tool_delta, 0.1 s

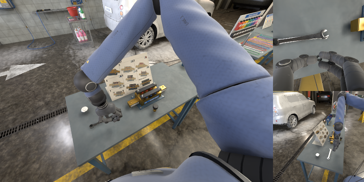R -154 630 339, 14 99 5, 94 -14 32, 3, tips 0 -15 158, 15 11 160, -15 10 160. Base. Head -15 46. Camera 696, 0 72 69, 100 0 0

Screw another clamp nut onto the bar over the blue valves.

R522554491499502486497t500504498i500496498m500496498 B500500500
